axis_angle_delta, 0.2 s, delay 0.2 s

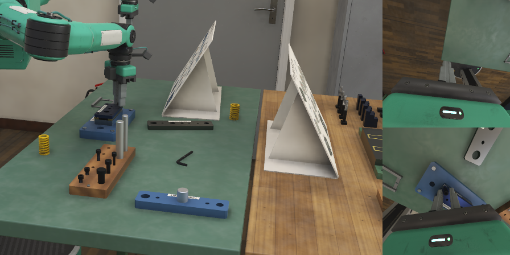R 424 -295 71, 0 0 -100, 51 -86 0, 18. L 481 263 182, 0 0 -100, -29 -96 0, 0. Base. Camera 363 -1947 582, 16 93 -34, 99 -16 5

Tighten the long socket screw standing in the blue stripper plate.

right position: 0.0 0.0 0.0; rotation: -0.04 -0.56 0.83 0.8; gripper: 0.0
left position: 0.0 0.0 0.0; rotation: -0.10 -0.97 -0.23 0.1
base: 0.0 0.0 0.0
